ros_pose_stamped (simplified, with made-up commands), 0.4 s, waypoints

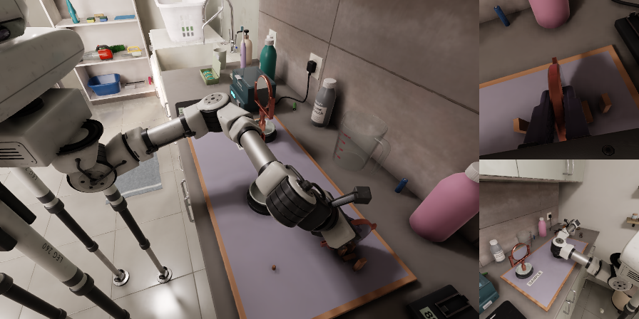R 875 -160 113, 74 18 -65, 24 -97 0, 12. Base. Camera 627 -436 572, 0 74 -67, 100 -1 -1
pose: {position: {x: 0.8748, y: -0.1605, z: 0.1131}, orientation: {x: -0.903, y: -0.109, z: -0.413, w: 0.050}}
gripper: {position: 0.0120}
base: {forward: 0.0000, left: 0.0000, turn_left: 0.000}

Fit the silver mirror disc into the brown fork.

pose: {position: {x: 0.8747, y: -0.1602, z: 0.1727}, orientation: {x: -0.903, y: -0.109, z: -0.413, w: 0.050}}
gripper: {position: 0.0000}
